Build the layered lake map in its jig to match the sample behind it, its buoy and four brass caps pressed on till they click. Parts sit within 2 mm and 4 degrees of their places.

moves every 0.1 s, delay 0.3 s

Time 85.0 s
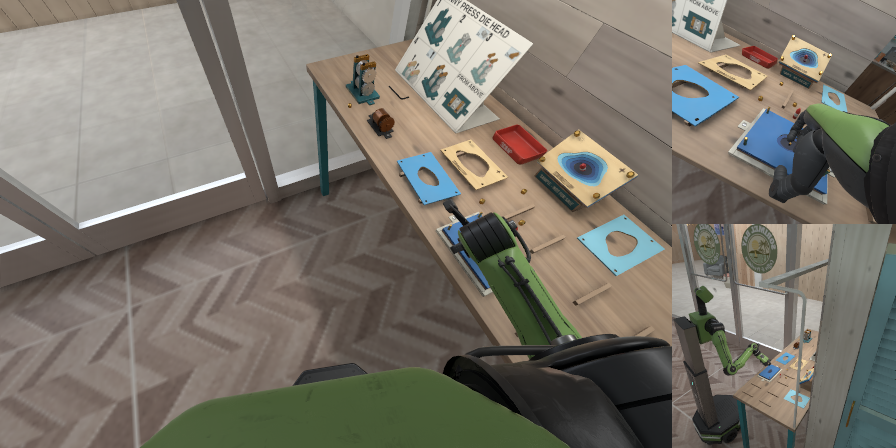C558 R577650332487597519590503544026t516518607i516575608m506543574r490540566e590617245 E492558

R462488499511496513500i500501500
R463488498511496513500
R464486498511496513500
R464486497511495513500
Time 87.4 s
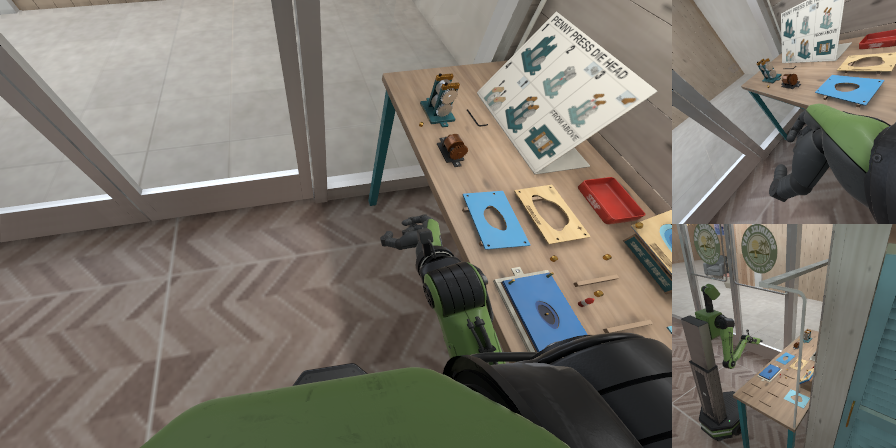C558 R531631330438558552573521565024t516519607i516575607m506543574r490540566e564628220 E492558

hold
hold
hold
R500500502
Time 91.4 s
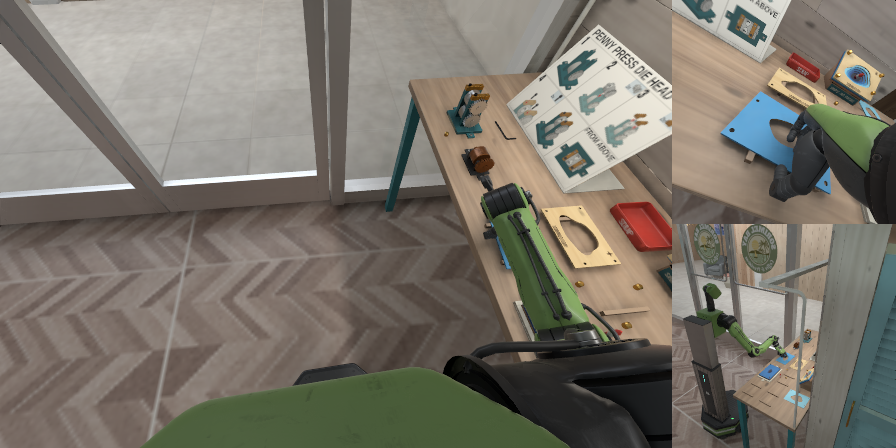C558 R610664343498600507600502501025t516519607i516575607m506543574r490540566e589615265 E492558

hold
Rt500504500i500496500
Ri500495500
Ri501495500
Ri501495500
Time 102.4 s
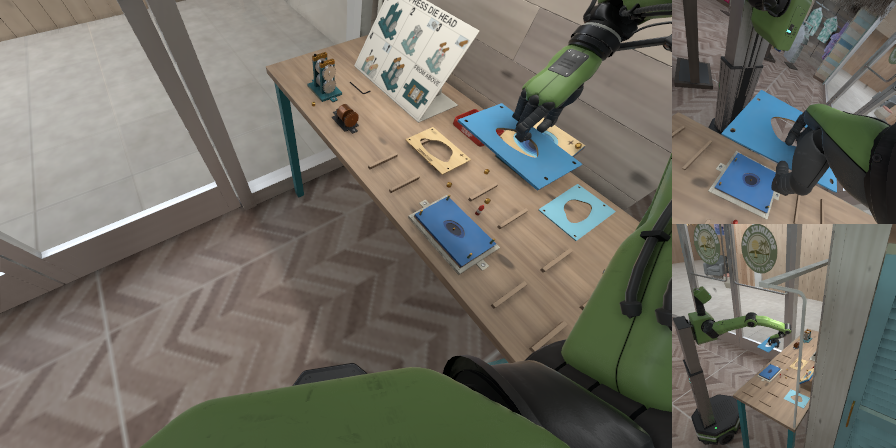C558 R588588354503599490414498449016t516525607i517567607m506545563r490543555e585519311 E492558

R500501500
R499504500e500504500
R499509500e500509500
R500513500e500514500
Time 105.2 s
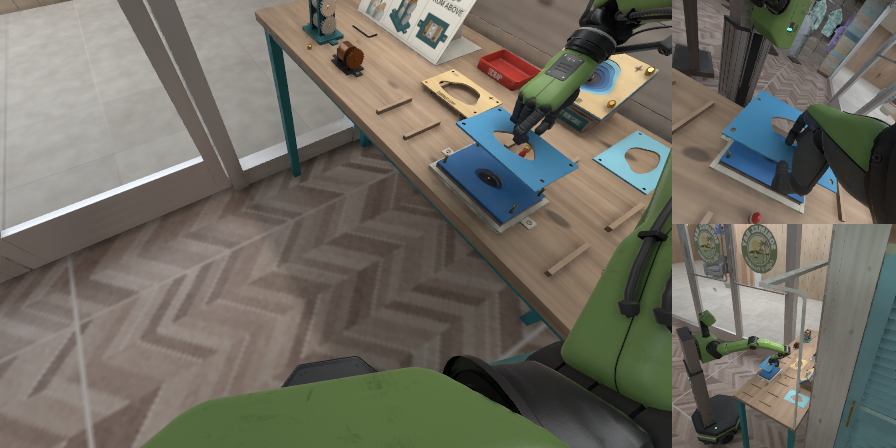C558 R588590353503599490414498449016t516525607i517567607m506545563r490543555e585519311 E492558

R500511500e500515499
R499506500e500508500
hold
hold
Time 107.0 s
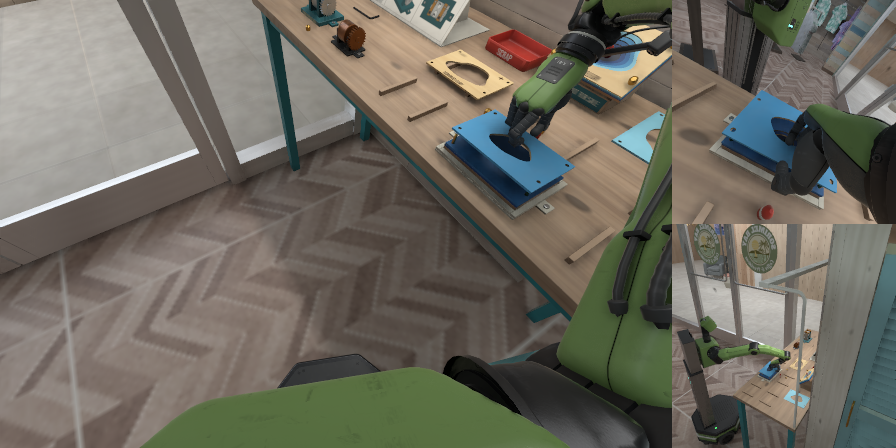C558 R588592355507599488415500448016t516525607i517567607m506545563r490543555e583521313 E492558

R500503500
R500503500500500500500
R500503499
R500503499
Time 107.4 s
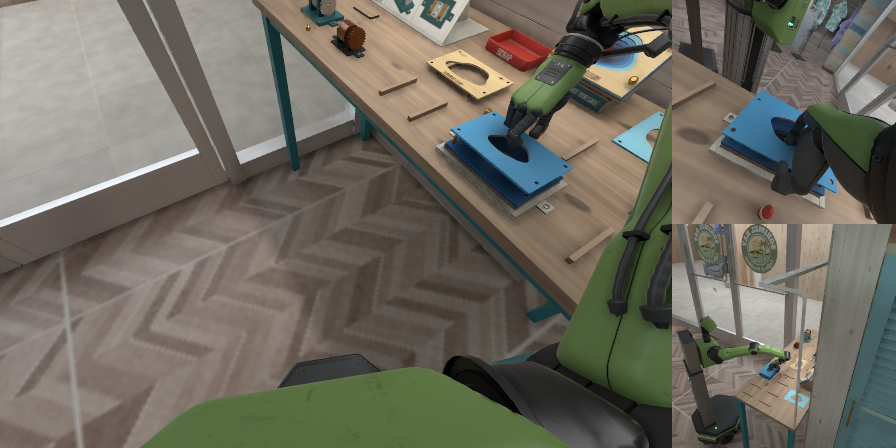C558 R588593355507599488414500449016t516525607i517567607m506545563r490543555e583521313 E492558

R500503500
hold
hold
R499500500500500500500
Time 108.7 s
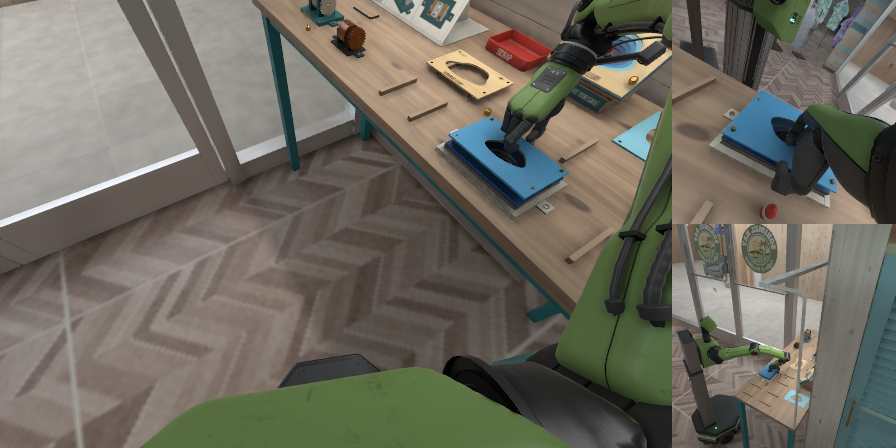C558 R588596354508599489415501448016t516525607i517567607m506545563r490543555e583522314 E492558

Rt500499500i500501500
R500501500t500497500i500502500
Rt500496501i500503500
Rt499495500i499504500
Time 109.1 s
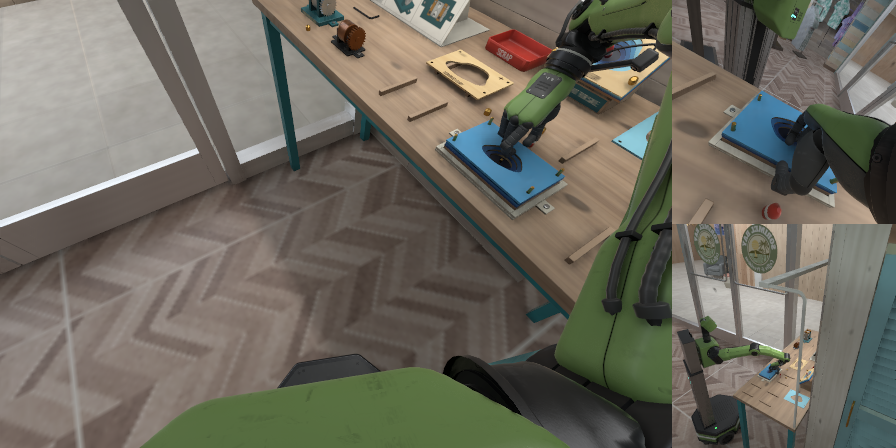C558 R588598355509599489415502448016t516525607i517568608m506545563r490543555e583523314 E492558

Rt499497500i499504500
Ri499504500
hold
hold
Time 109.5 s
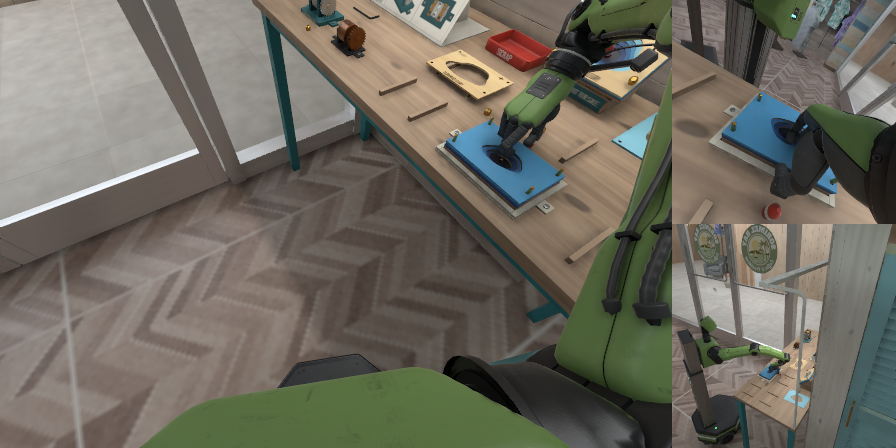C558 R588598355509599489415502448021t516521607i517570607m506545563r490543555e583523314 E492558

hold
R500497500
R500492500
R500484500499500501500t501500500m500499503r500499503
R500477500499500501500m500498507r500497506
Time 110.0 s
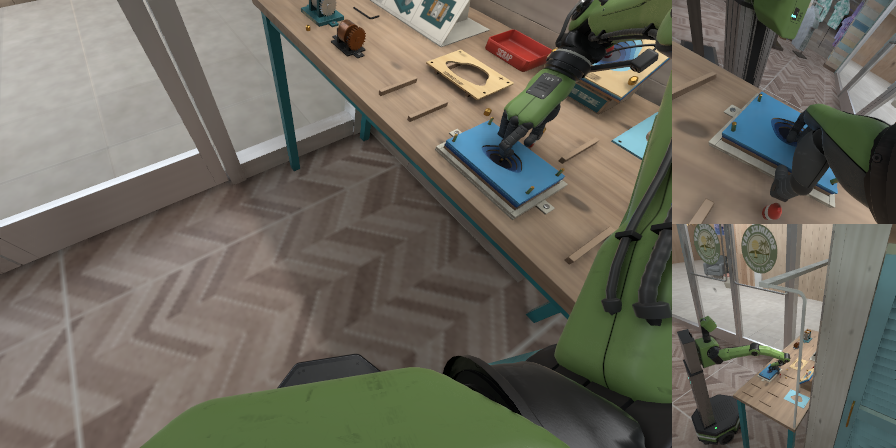C558 R588598354509599489415502448025t515519607i517573607m506545563r490543555e583523314 E492558

R499477500499500501500t501501499m500498507r500498507
R500481500m500499507r500499506
R500489500m500500505r500500504
Rr500500503
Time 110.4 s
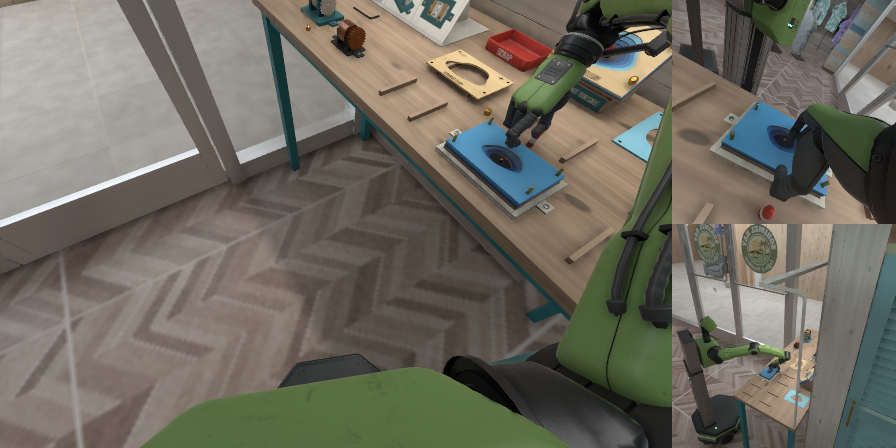C558 R588591355507599488414500448024t516519607i516574607m506543568r490541560e583521314 E492558

hold
hold
R502493501502501501500
R506483503505501502500m500500501
R512468505509502503500
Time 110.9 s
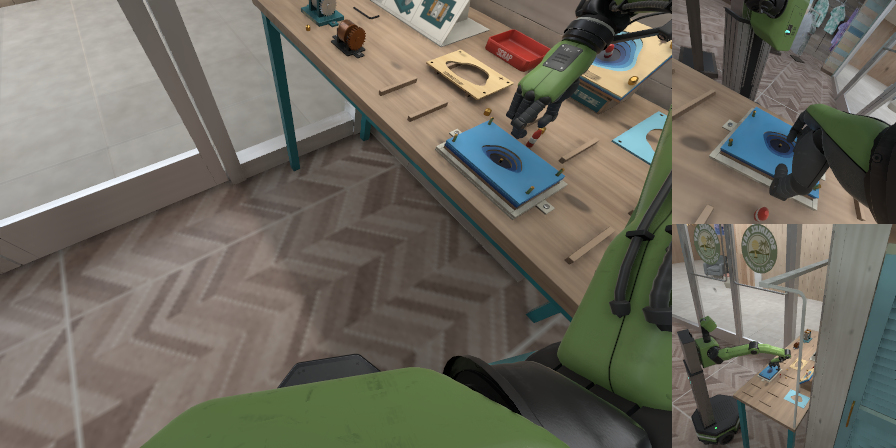C558 R588587355507599487414499448023t516520606i516574607m506543574r490541565e583520313 E492558

R516456505512502504500
R518449504514502505500
R519448503515502505500
R519448501516502504500
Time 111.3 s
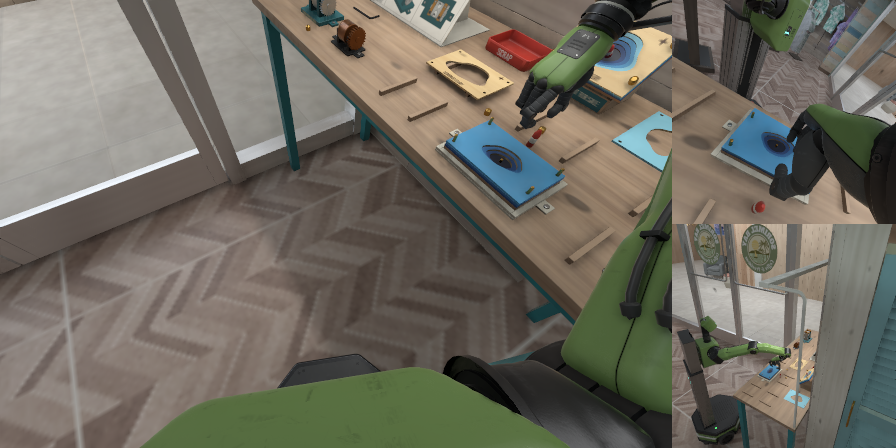C558 R590580356504600494414500450023t516520606i516574607m506543574r490541566e585517310 E492558

R519449499516502504500
R518449497516502503500
R518449495516502503500
R518450493516502502500
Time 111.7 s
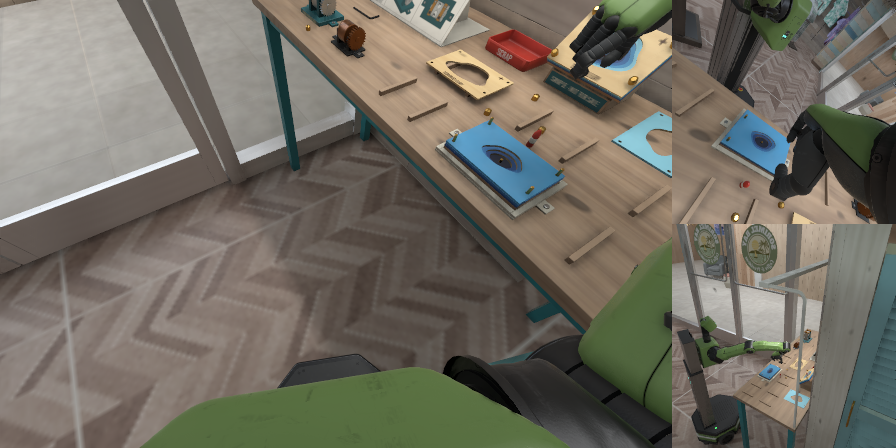C558 R598558358497599516412505453023t516520606i516574607m506543575r490541566e591509302 E492558

R519450491517502502500
R518451489517503502500
R518451487518503502500
R518451485518503501500
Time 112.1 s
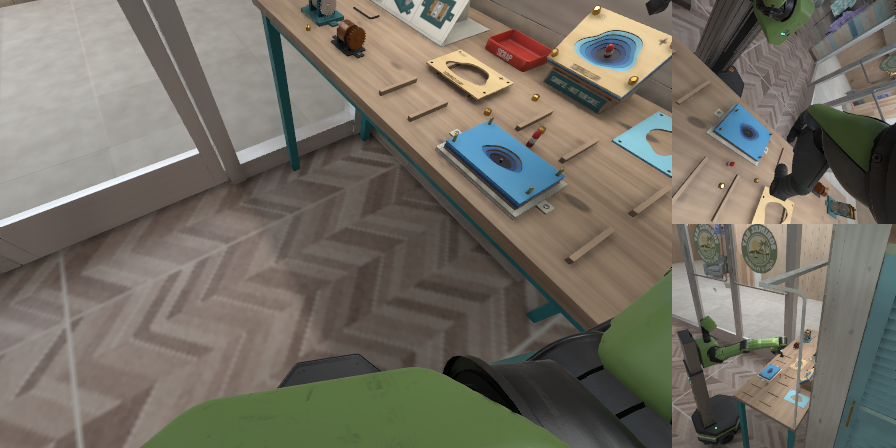C558 R606536357494592539410512458023t516520606i516574607m506543575r490541566e595503293 E492558

R517451484518503500500
R516452482518503500500
R515455482518503500500
R512467485514502499500
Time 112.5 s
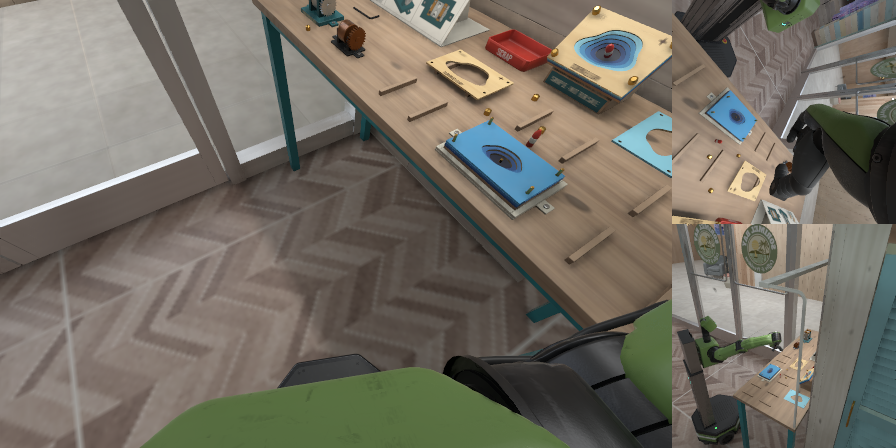C558 R614515353494578562408520466023t516520606i516574607m506543575r490541566e598498283 E492558

R508480491508501499500
R503491497503501500500
R500497500
R500499500500500500500
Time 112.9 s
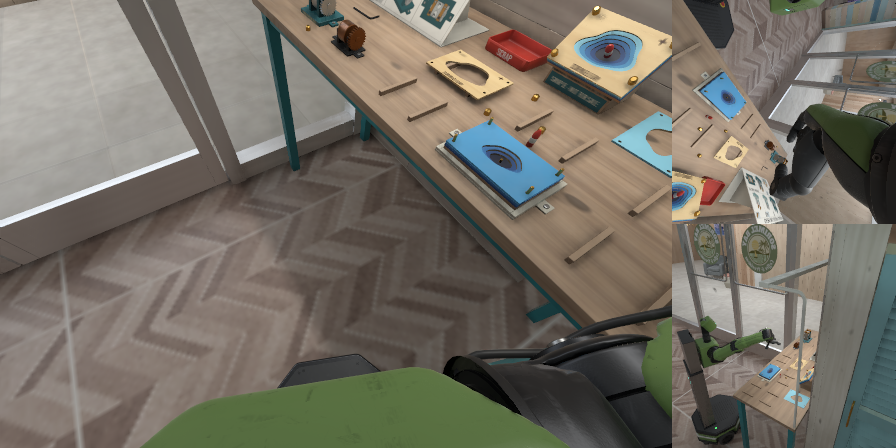C558 R620497347496562578407527475023t516520606i516574607m506543575r490541566e600495276 E492558

hold
hold
B506500500
B517500500
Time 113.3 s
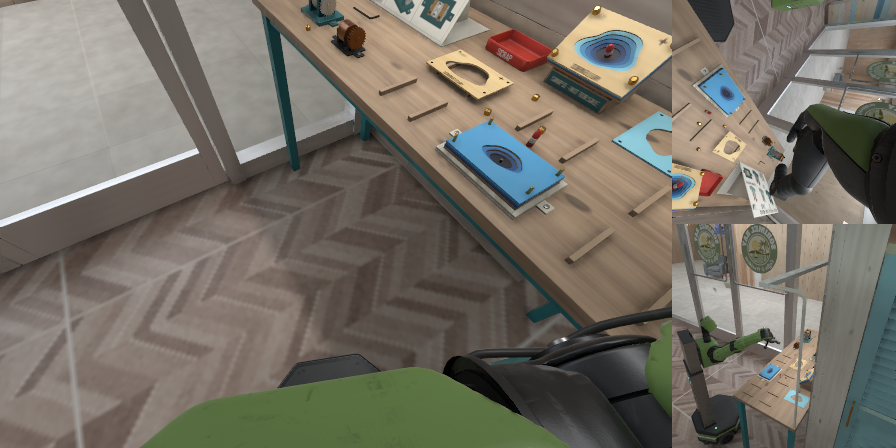C558 R621494345498558581407528477023t516520606i516574607m506543575r490541566e600494275 E492558

B530500501
B541500501
B551500501
B559500501
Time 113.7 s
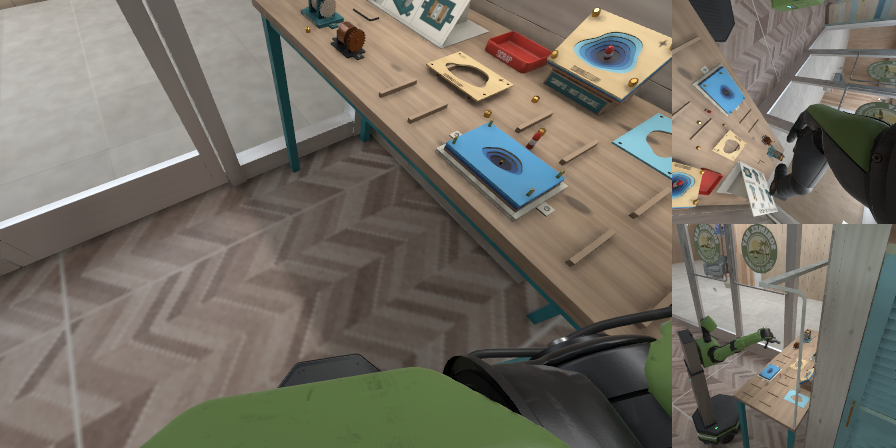C557 R621493345498558582407528477023t516520606i516574607m506543575r490541566e600494276 E492558

R499500501 B564500501
B566500501
B566500501
B563500501
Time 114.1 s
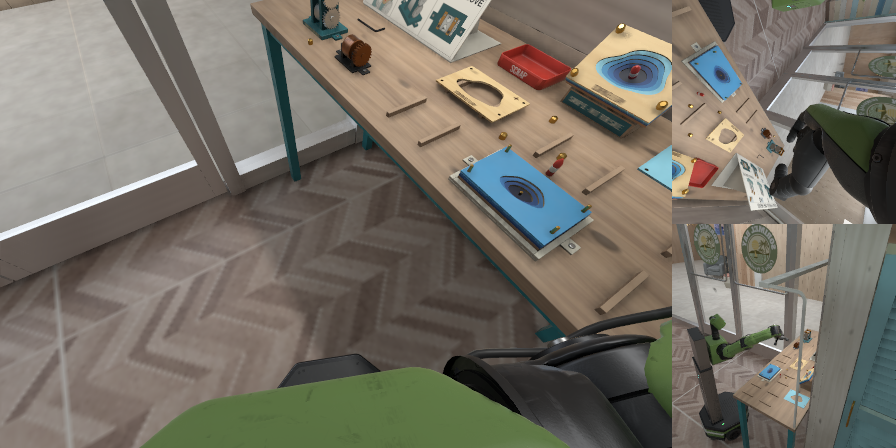C558 R621494345498558581407528477023t516520606i516574607m506543575r490541566e600494275 E492558

B558500500
B552500500
B542500500
B531500500
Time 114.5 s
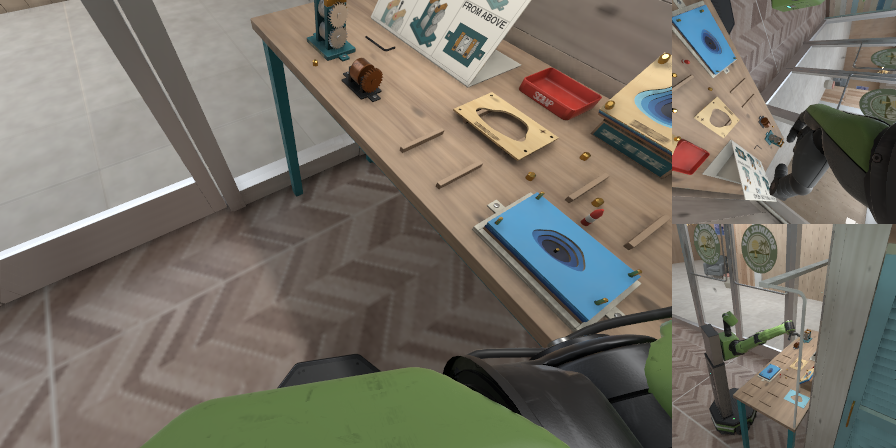C558 R621494345498558581407528477023t516520606i516574607m506543575r490541566e600494274 E492558

B518500500
B508500499
B505500492
B509500481
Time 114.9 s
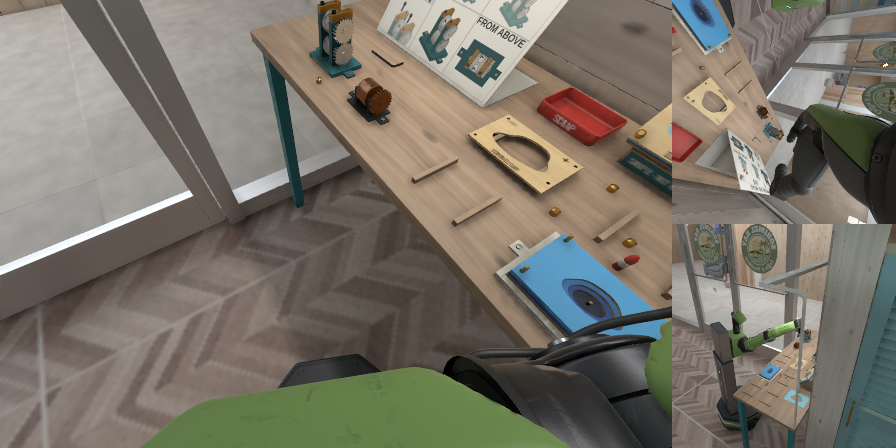C558 R621494345498559581407528477023t516520606i516574607m506543575r490541566e600494274 E492558

R501500501 B515500468
R501501502 B522499458
B528499448
R501500499 B532498440
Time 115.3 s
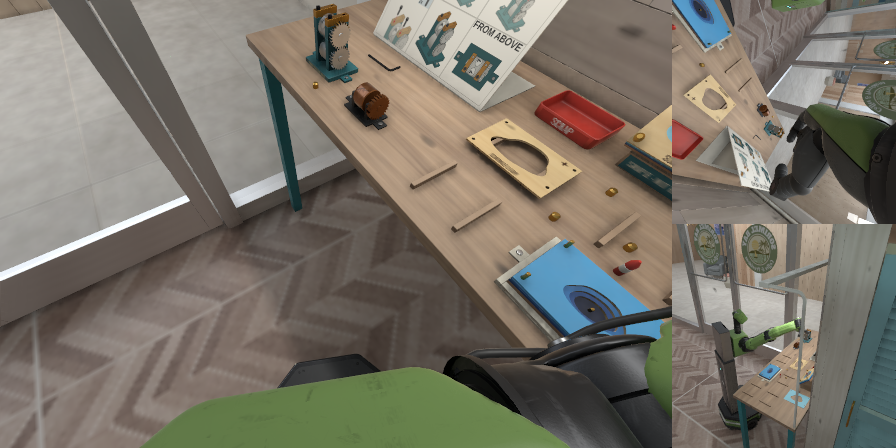C558 R621494345498558581407528477023t516520606i516574607m506543575r490541566e600494275 E492558

B536498432
B539497427
R501500500 B541497423
B542497421
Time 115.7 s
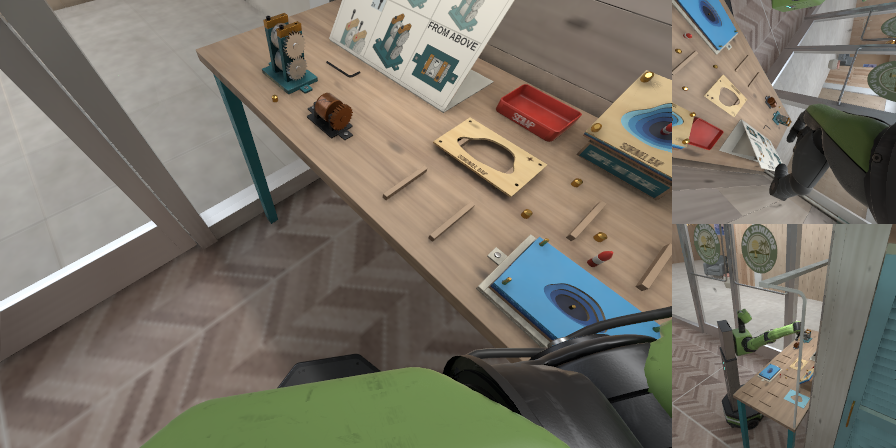C558 R621494345498558581407528477023t516520606i516574607m506543575r490541566e600494275 E492558

B543497421
B542497421
B541497423
B538497429
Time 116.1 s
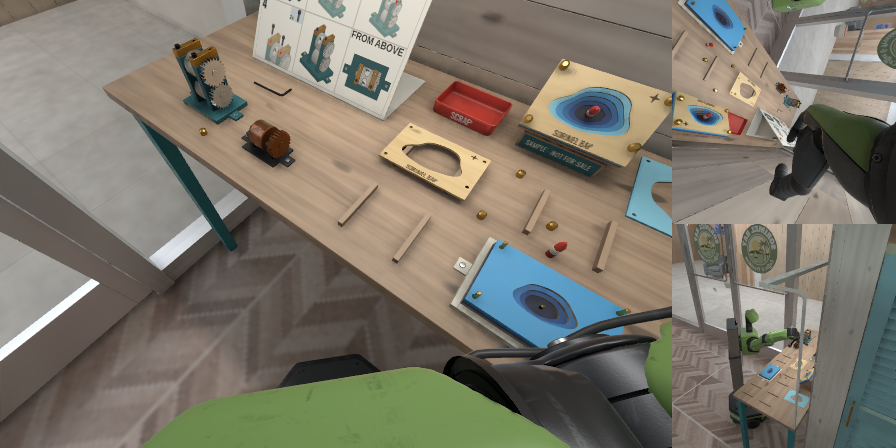C558 R622494345498558581407528477023t516520606i516574607m506543575r490541566e600494275 E492558

R500499500 B534498436
B530498445
R499499500 B525499454
B519499464
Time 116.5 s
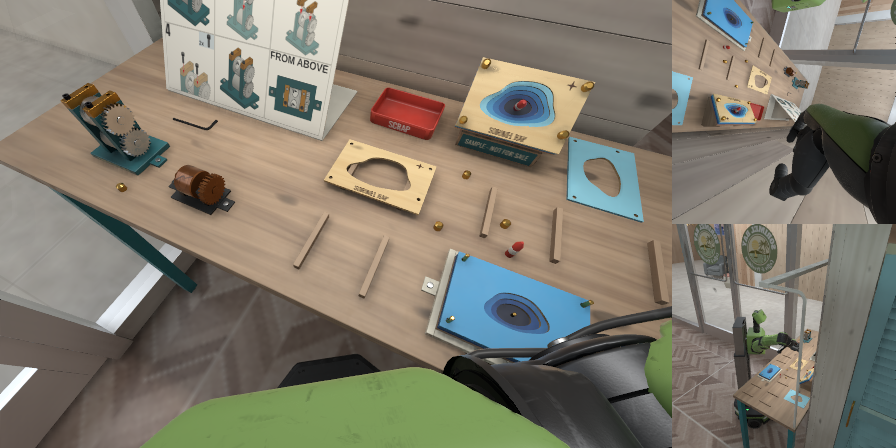C558 R622494345498558581407528477023t516520606i516574607m506543575r490541566e600494275 E492558

B513499475
R499499499 B507499485
R498499500
hold
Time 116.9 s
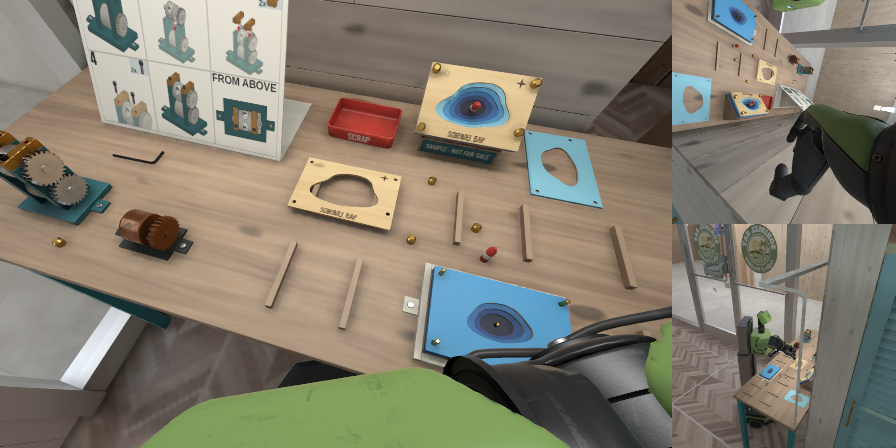C558 R622494345498558581407528477023t516520606i516574607m506543575r490541566e600494274 E492558

hold
hold
hold
R500506503498501501500 B500500500
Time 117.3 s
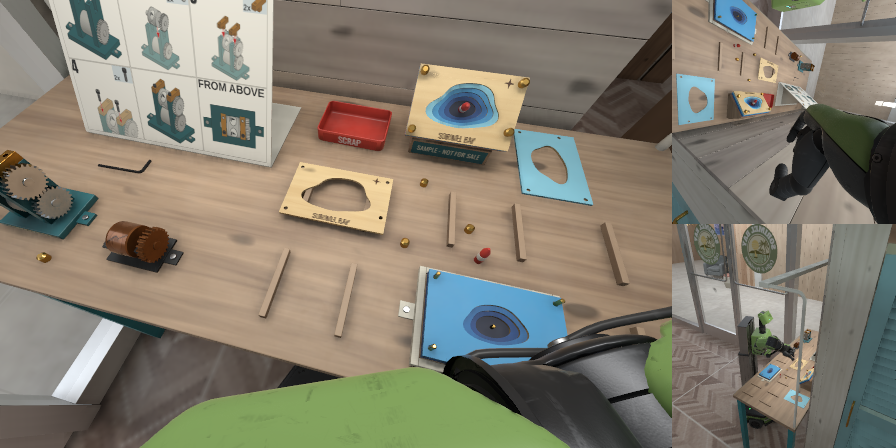C558 R621494345498558581407528477023t516520606i516574607m506543575r490541566e600494275 E492558

R499513507495502502500
R499527513491503504500
R498539518487505505500
R498545519485506506500
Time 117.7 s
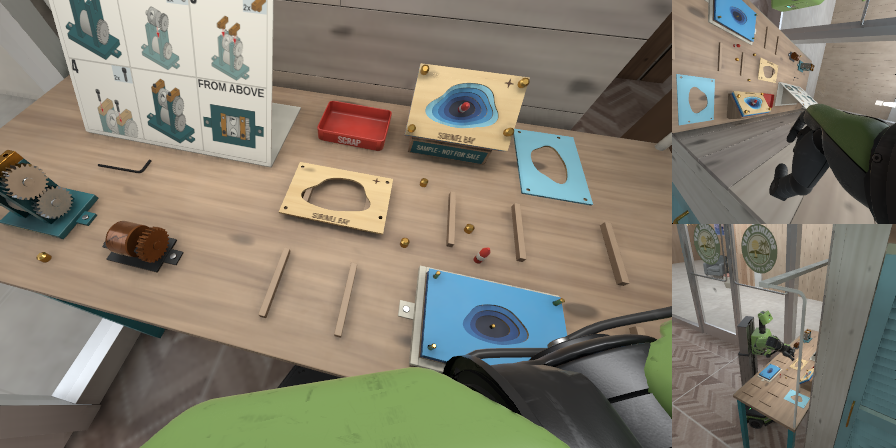C558 R621495346498559581407528477023t516520606i516574607m506543575r490541566e600494275 E492558

R497546518484507506500
R497546515485507505500
R497546513485507505500
R497548511485507504500
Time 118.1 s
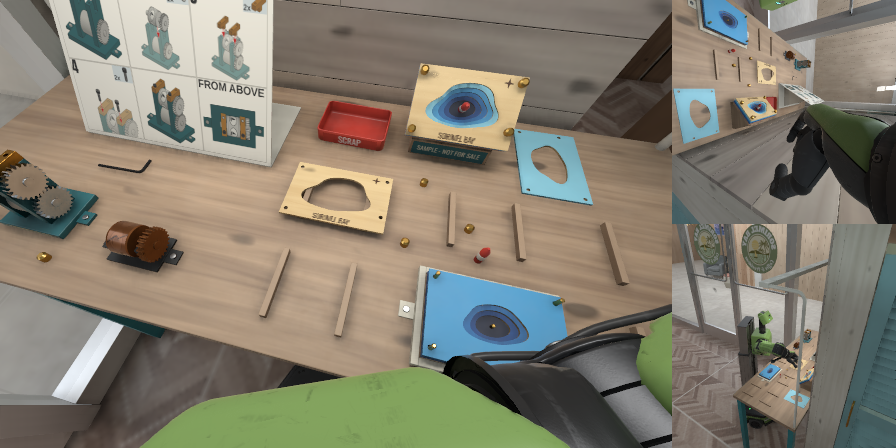C558 R620510352498572569404517479023t516520606i516574607m506543575r490541566e601499279 E492558

R497548510485507504500
R496548508485508504500
R495548506485508503500
R495548504486508503500
